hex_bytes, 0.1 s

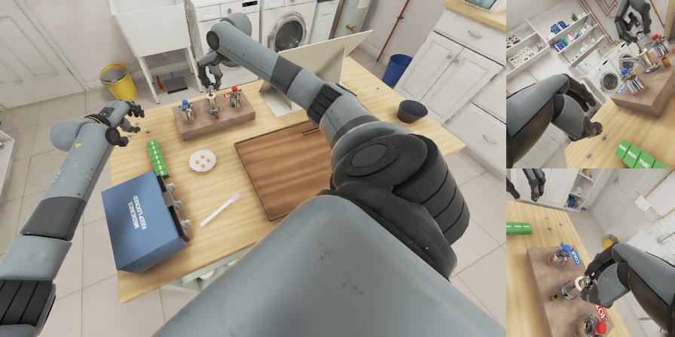R -149 453 665, -1 100 -1, -87 0 49, 21, tips 16 28 123, 25 66 124, 6 65 124, -13 42 57. L -389 486 510, 4 89 46, -8 47 -88, 32, tips 17 -23 124, 26 -71 125, 6 -71 124, -15 -71 121. Base. Head -40 57. Camera 634, 0 83 55, 100 0 0

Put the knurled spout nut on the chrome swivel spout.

7FA81F8777FD80381CEF3800800800800800800800800800800800800800800800800800800AB7800800800800800800800800800800800800800800800800800
